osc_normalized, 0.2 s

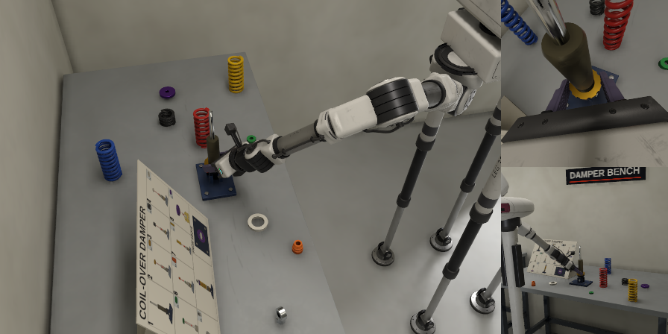R 847 -143 863, 39 -67 -63, -86 -51 1, 56. Base. Camera 1057 861 1937, -20 -65 -73, -95 30 0

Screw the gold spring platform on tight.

[-0.001, 0.002, 0.000, 0.000, 0.000, 0.000, -0.30, 0.000, 0.000, 0.000]
